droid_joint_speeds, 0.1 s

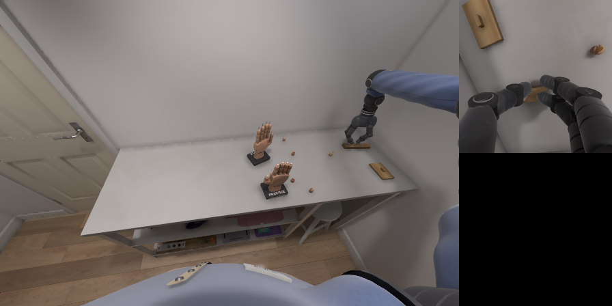R joints 96 47 -121 49 -79 11 18, 852 -752 949, -12 -17 -98, 25 95 -20, 11, tips 0 -18 177, 15 16 178, -15 16 178. Torso joints 792. Base. Camera 137 -6 1606, 66 3 -75, 4 -100 -1

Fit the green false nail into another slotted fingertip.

[-0.08, 0.05, 0.18, -0.11, 0.05, -0.22, 1.35, 0.93, 0.000, 0.000, 0.000, 0.000, 0.000, 0.000, 0.000, 0.005, 0.010, -0.006, 0.000, 0.000, 0.00]
